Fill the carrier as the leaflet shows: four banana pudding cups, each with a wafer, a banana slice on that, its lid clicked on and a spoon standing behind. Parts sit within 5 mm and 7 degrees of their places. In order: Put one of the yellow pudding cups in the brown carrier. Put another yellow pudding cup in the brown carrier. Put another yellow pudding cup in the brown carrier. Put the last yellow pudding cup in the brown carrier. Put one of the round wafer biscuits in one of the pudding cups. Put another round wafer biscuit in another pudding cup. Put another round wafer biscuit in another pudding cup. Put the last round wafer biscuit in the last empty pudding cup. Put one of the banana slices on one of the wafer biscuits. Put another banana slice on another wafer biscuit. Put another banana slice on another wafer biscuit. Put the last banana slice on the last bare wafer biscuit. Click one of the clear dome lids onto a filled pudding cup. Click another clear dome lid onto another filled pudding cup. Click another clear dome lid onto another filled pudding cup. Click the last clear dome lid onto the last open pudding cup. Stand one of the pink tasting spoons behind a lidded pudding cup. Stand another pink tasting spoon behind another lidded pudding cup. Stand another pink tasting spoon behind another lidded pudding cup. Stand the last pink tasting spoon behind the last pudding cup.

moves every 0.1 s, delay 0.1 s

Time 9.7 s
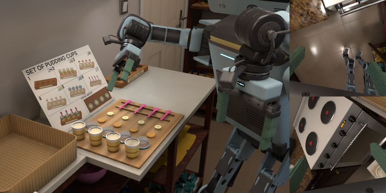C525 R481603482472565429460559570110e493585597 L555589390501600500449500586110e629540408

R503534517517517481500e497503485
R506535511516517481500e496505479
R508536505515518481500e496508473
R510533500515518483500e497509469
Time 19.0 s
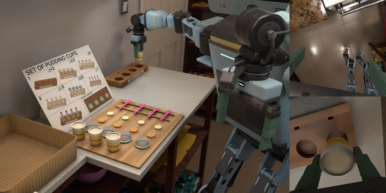C525 R494651710501600500548500588054e553589662 L555589390501600500449500586110e629540408

R500506500
R500512500
R500516500
R500518500
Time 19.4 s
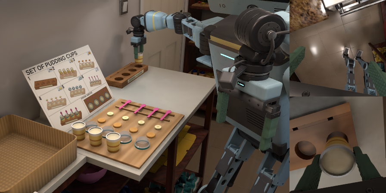C525 R494654710501600500548500588054e553590662 L555589390501600500449500586110e629540408

R500517500
R500514500
R500512499
R501508500
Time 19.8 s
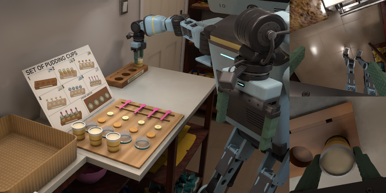C525 R494662710501600500548500588054e551592661 L555589390501600500449500586110e629540408

hold
hold
hold
R500500500500500500510
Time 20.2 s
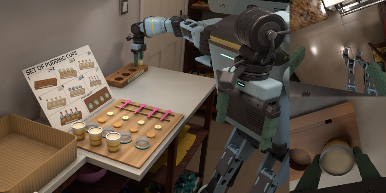C525 R494664710501600500548500588054e551593661 L555589390501600500449500586110e629540408

hold
hold
hold
R500496500
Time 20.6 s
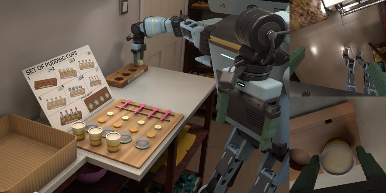C525 R494664710501600500548500588064e551593661 L555589390501600500449500586110e629540408

R500490500
R500480498500500500506
R499470494
R498472482
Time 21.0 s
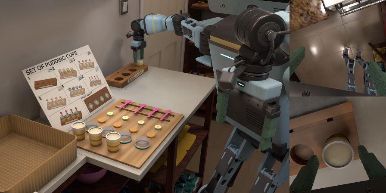C525 R494655709501600500548500588070e554589662 L555589390501600500449500586110e629540408

R497484466
R495494454
R494499448
R494500446500500500500e518497501
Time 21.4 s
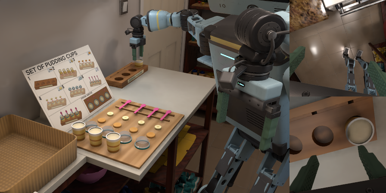C525 R493651691501600501548499588070e564585664 L555589390501600500449500586110e629540408

R495501445
R494501445
R494501445
R494501445
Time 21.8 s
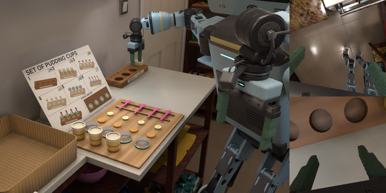C525 R491651670501600501548499588070e567584664 L555589390501600500449500586110e629540408

R494501445499500501500e494502500
R494500445e491504500
R494500446e486503499
R494501446e480502497
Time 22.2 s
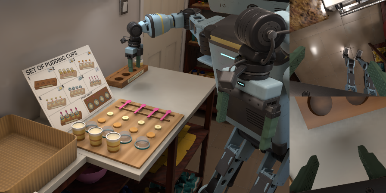C525 R489651646500600501548499588070e565584664 L555589390501600500449500586110e629540408

R495501446e477504496
R495500445
R494500446
R494501446
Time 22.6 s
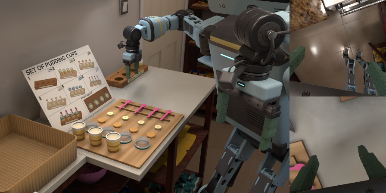C525 R488651622500600501548499588070e555585662 L555589390501600500449500586110e629540408

R494500446
R494500446
R495500446
R495500445
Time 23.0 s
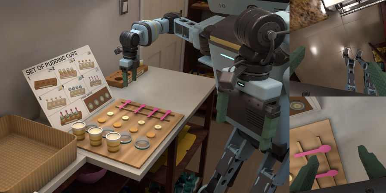C525 R486651598501600501548499588070e539588657 L555589390501600500449500586110e629540408

R494501446
R494501446
R494500446e461508469
R494500446e462507464
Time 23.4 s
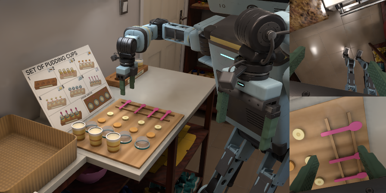C525 R484651574501600501548499588070e521594645 L555589390501600500449500586110e629540408

R494499445499500501500
R495501446
R495500446
R495500445
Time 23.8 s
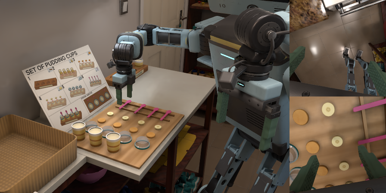C525 R483651551501600500548499588070e506597627 L555589390501600500449500586110e629540408

R494500446
R494500446e480502450
R495500446e484501450
R495500446e487501448
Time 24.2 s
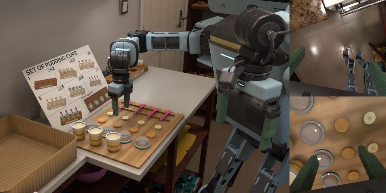C525 R481650527501600501548499588070e496600605 L555589390501600500449500586110e629540408

R495500446
R495501448
R495500451
R496500460
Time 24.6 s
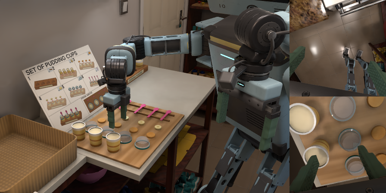C525 R479650503501600501548499588070e492601582 L555589390501600500449500586110e629540408

R497500473
R498500486
R499500495
hold
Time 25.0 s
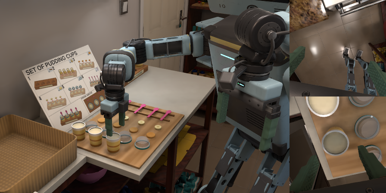C525 R479650493500600501548499588070e493601569 L555589390501600500449500586110e629540408

hold
R500500500
R498503501
R495508503
R494516503
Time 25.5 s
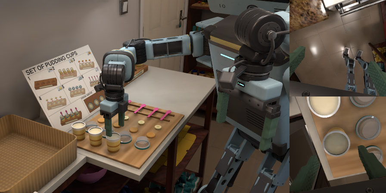C525 R478651493500600500548500588070e493601569 L555589390501600500449500586110e629540408

R495525502e501508501
R498527502
R499521501
R500513500
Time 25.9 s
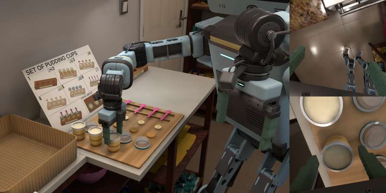C525 R476661494500600500548500588070e494605569 L555589390501600500449500586110e629540408

hold
hold
R500500500500500500480
hold
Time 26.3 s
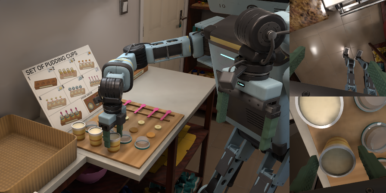C525 R476663494500600500548500588070e494606569 L555589390501600500449500586110e629540408

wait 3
R500500500500500500494
hold
hold
R500493500
R500485501
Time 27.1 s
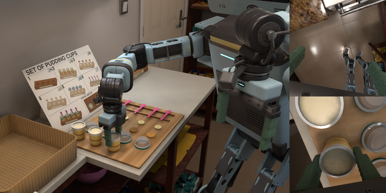C525 R476663494500600500548499588054e494606569 L555589390501600500449500586110e629540408

R500475505
R500471510
R501477521
R502487532
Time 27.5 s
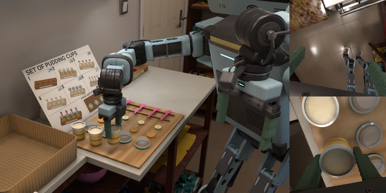C525 R476654496500600500548500588054e493602572 L555589390501600500449500586110e629540408

R503495544e500495544
R504498551
R504499553
R504499553
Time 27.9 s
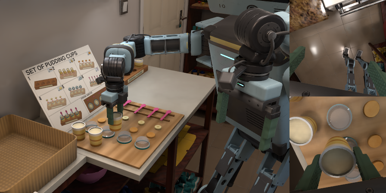C525 R477651517500600500548500588053e493600596 L555589390501600500449500586110e629540408

R504500553
R504500553
R504499553
R504499553e523492545
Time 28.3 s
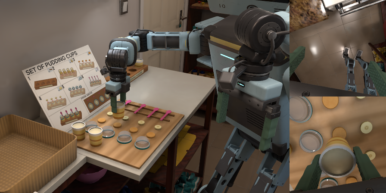C525 R478651540500600500548500588053e501600618 L555589390501600500449500586110e629540408

R504499553e526490543
R504499552
R504500553
R504500553
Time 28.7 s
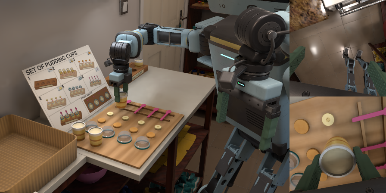C525 R479651561500600500548500588053e509596632 L555589390501600500449500586110e629540408

R504499553
R504499553
R504499553501500500500
R504499553
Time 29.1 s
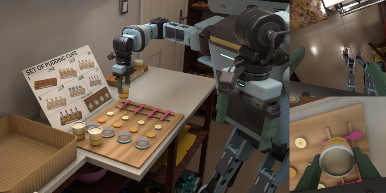C525 R480651584500600499548500588053e525593648 L555589390501600500449500586110e629540408

R504499553
R504499553
R504500553e533494514
R504500552
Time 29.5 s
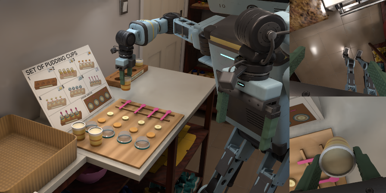C525 R481651607500600500548500588053e540588657 L555589390501600500449500586110e629540408

R504499552
R504499553
R504499553
R504499553e518499504
